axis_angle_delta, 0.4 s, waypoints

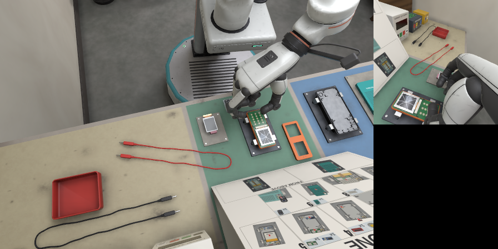R 585 -64 61, 36 3 -93, 12 -99 1, 25, tips 23 34 155, 24 99 156, 9 62 105, -14 57 94, -30 56 85. Camera 797 -280 605, -35 5 -94, 11 99 1

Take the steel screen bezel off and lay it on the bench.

position: 5.9 3.4 -1.7; rotation: -0.11 -0.99 0.04 2.8; gripper: 2.5; thumb: 0.0 0.0 0.0; index: 0.0 0.0 0.0; middle: 0.0 0.0 0.0; ring: 0.0 0.0 0.0; little: 0.0 0.0 0.0
